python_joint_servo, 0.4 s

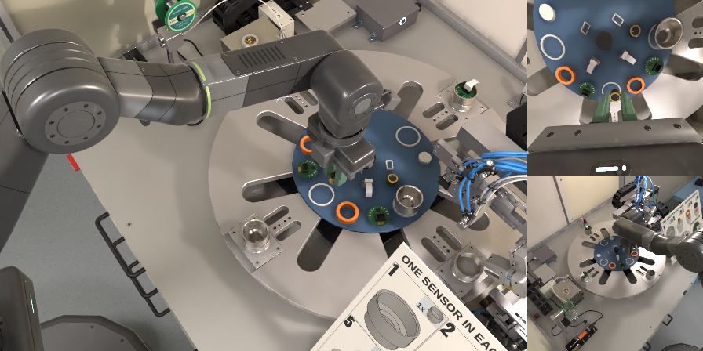R joints -9 58 46 0 75 -6, 743 35 81, 1 -1 -100, 25 -97 1, 18. Torso joints 493. Base. Camera 479 -371 877, 16 48 -86, 93 -36 -3
arm.servo_j([-0.149, 1.018, 0.799, -0.008, 1.316, -0.103])
arm.gripper.move(0.018)
torso.move(0.493)
base.move(0.000, 0.000, 0.000)

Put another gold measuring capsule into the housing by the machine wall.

arm.servo_j([-0.142, 0.822, 1.176, -0.008, 1.139, -0.107])
arm.gripper.move(0.000)
